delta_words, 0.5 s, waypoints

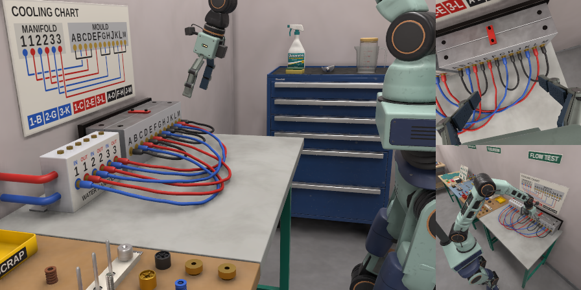R -76 202 1299, -33 94 10, 29 0 96, 138. Base. Camera 398, -1 28 96, 100 3 0

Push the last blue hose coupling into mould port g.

done
